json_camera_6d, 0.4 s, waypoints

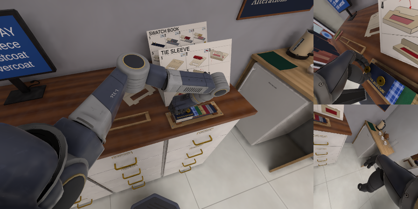R 499 260 255, 0 64 77, 51 -66 55, 63, tips 15 8 124, 24 85 125, 6 86 125, -10 40 66, -21 39 60. L 107 33 664, 0 64 77, 98 14 -12, 18, tips 15 -30 124, 24 -64 125, 6 -63 125, -10 -43 56, -22 -42 51. Base. Head 21 50. Camera 603, 0 -64 -77
{"right": {"position": [0.499, 0.260, 0.255], "rotation": [-0.858, -0.391, 0.332, 0.513, -0.658, 0.551], "gripper": 0.063, "thumb": [0.015, 0.008, 0.124], "index": [0.024, 0.085, 0.125], "middle": [0.006, 0.086, 0.125], "ring": [-0.010, 0.040, 0.066], "little": [-0.021, 0.039, 0.060]}, "left": {"position": [0.107, 0.033, 0.664], "rotation": [0.187, -0.758, 0.624, 0.982, 0.144, -0.119], "gripper": 0.018, "thumb": [0.015, -0.030, 0.124], "index": [0.024, -0.064, 0.125], "middle": [0.006, -0.063, 0.125], "ring": [-0.010, -0.043, 0.056], "little": [-0.022, -0.042, 0.051]}, "base": [0.000, 0.000, 0.000], "head": [0.366, 0.874]}

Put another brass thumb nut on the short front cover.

{"right": {"position": [0.499, 0.260, 0.256], "rotation": [-0.859, -0.390, 0.332, 0.512, -0.658, 0.552], "gripper": 0.062, "thumb": [0.015, 0.007, 0.124], "index": [0.024, 0.086, 0.125], "middle": [0.007, 0.086, 0.125], "ring": [-0.010, 0.040, 0.066], "little": [-0.021, 0.039, 0.060]}, "left": {"position": [0.107, 0.038, 0.669], "rotation": [0.187, -0.759, 0.624, 0.982, 0.143, -0.121], "gripper": 0.004, "thumb": [0.016, -0.041, 0.121], "index": [0.023, -0.058, 0.124], "middle": [0.006, -0.060, 0.124], "ring": [-0.010, -0.043, 0.055], "little": [-0.021, -0.041, 0.051]}, "base": [0.000, 0.000, 0.000], "head": [0.367, 0.872]}
